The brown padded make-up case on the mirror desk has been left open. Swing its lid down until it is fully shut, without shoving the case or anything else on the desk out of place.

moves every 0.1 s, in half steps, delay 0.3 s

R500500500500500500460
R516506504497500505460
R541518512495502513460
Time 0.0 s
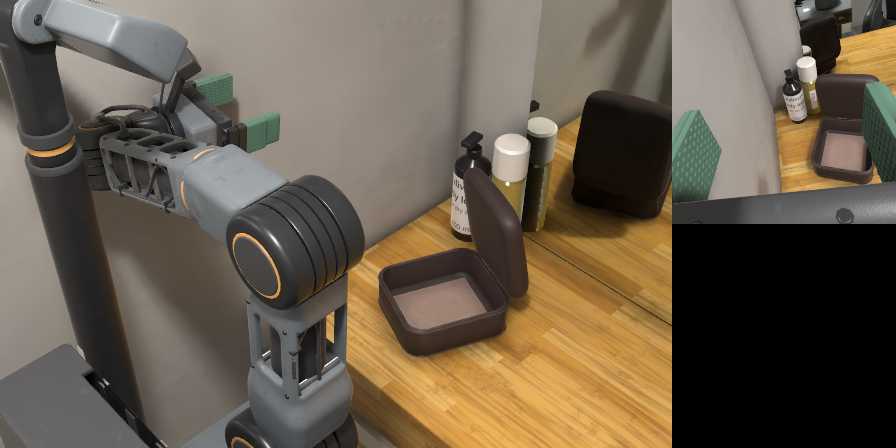C541 R474673507579511560560503420094e491649416

R570528519491504520500
R587538524488504525460
R597542527486504529460
R600544527485504531460
R600544527485504531460
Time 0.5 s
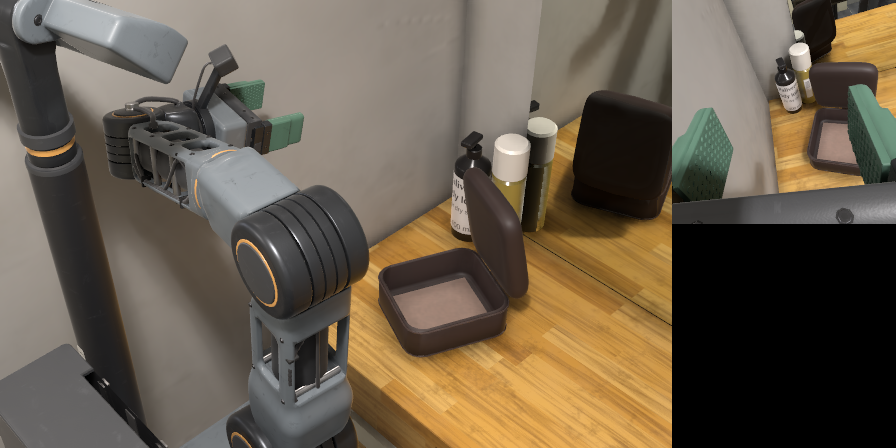C541 R484677510579522558558505419072e492649413

R597544527487504532460
R597546527487504532460
R597546527485504531461
R597546527485504531500
R597546527486506529500
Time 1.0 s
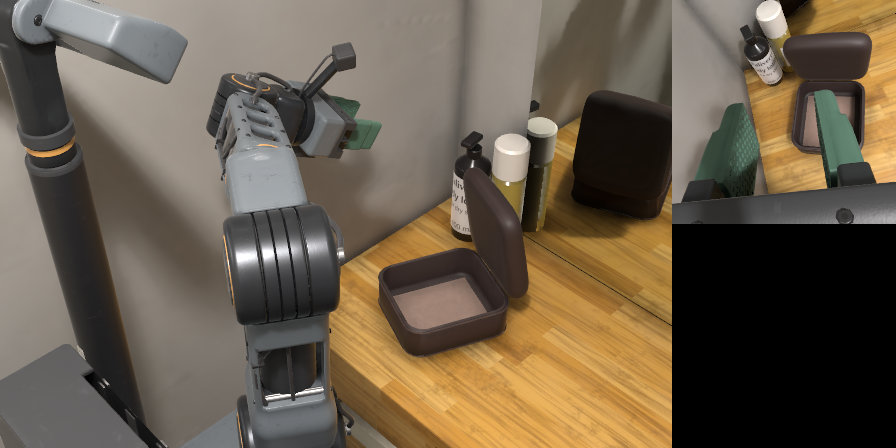C541 R511689518571551550552510415035e488650409

R597548527486506529500
R597550527487504532500
R595550527487504532500
R595550527486504529500
R593550527486504529500
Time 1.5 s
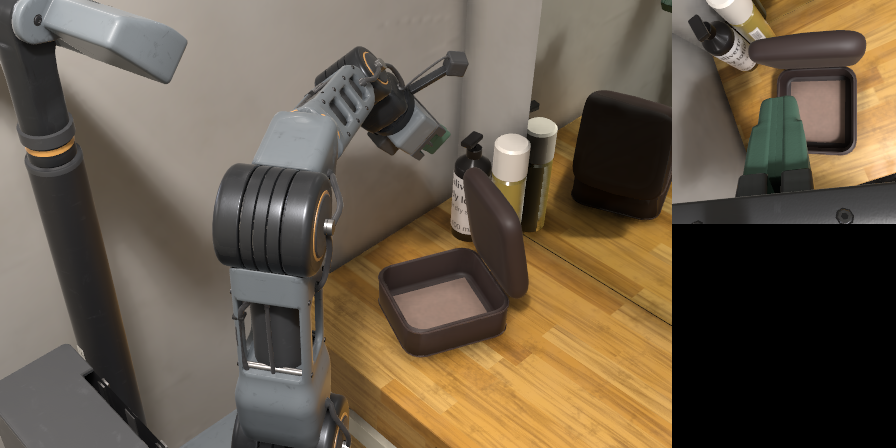C541 R536702525555574538545512412000e486649424

R591552526485504531500
R579548522487504527500
R564538518491504520500
R538524510496502511500
hold
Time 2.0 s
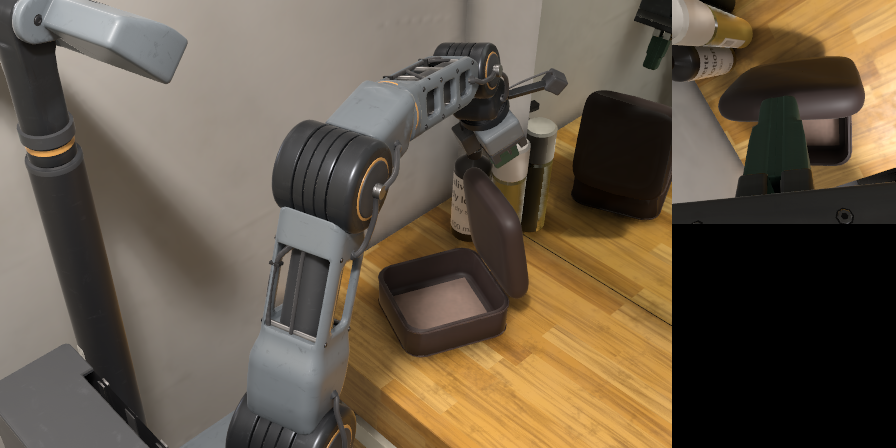C541 R561715532533591525538512408000e499654446

hold
hold
R501502503
R500518509
R497536517499500502500
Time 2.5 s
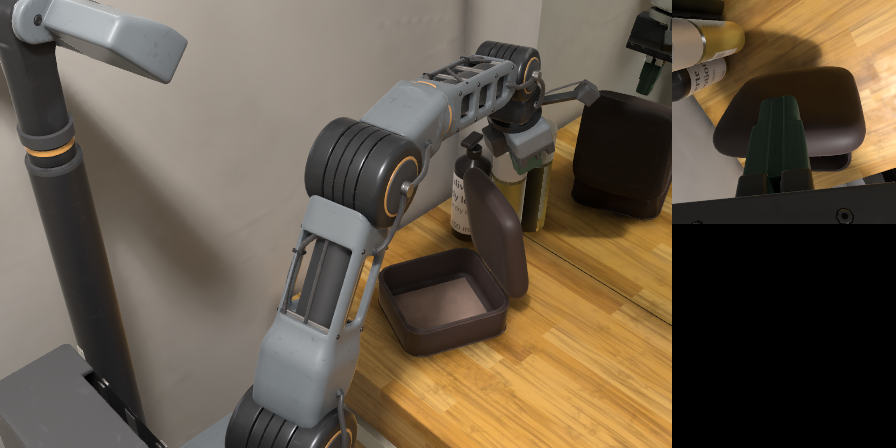C541 R567720534526594522536512407000e507659454

R496544519
R496544516501500503500
R487538506
R479534500
R467524493
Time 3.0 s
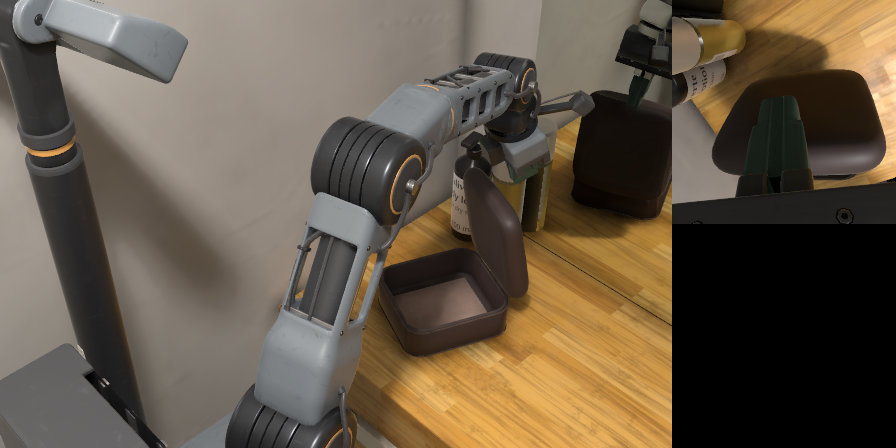C541 R567727537525594522536512407000e508661457

R457514487
R442512481500498504500
R432518478499498506500
R430526477499500506500
R432534478499500506500
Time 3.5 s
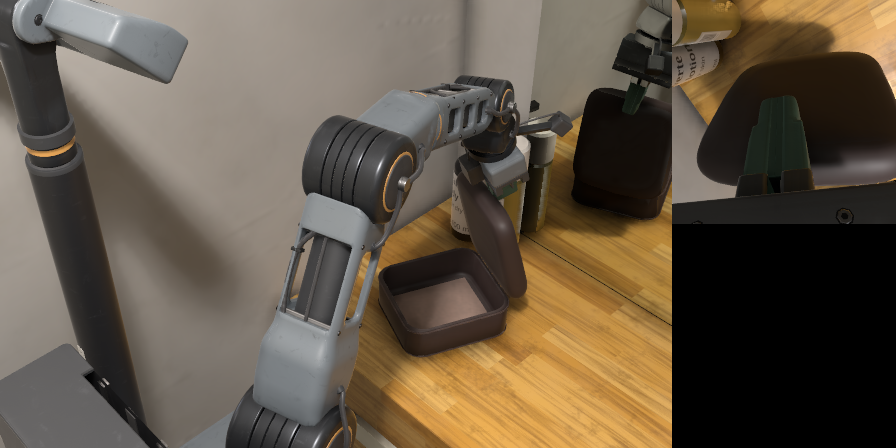C541 R559734536525594522536513408000e506659456

R435542477
R440550480500500504500
R446556481502500504500
R454562483
R461562487501498503500
